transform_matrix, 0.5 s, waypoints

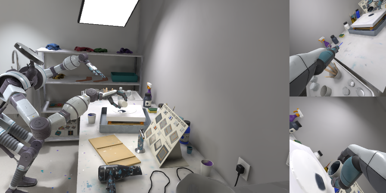R 935 -184 997, 79 -14 -60, 61 36 71, 53, tips 22 20 153, 30 94 154, 6 93 154. L 598 536 1032, 1 0 -100, -97 25 -1, 35, tips 73 -128 92, 38 -177 119, 6 -190 126. Base. Camera 938 -1932 1560, 10 96 -27, 99 -8 8
right matrix: -0.115 0.608 0.785 0.935 0.923 0.357 -0.142 -0.184 -0.366 0.709 -0.603 0.997; gripper: 0.053; thumb: 0.022 0.020 0.153; index: 0.030 0.094 0.154; middle: 0.006 0.093 0.154
left matrix: -0.246 -0.969 0.007 0.598 -0.969 0.246 -0.001 0.536 -0.001 -0.007 -1.000 1.032; gripper: 0.035; thumb: 0.073 -0.128 0.092; index: 0.038 -0.177 0.119; middle: 0.006 -0.190 0.126
base: 0.000 0.000 0.000

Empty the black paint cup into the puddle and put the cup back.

right matrix: -0.134 0.689 0.712 0.938 0.991 0.098 0.092 -0.198 -0.007 0.718 -0.696 1.001; gripper: 0.038; thumb: 0.021 0.025 0.152; index: 0.030 0.092 0.154; middle: 0.006 0.092 0.154
left matrix: -0.246 -0.969 0.007 0.598 -0.969 0.246 0.000 0.536 -0.001 -0.006 -1.000 1.032; thumb: 0.072 -0.128 0.092; index: 0.038 -0.178 0.119
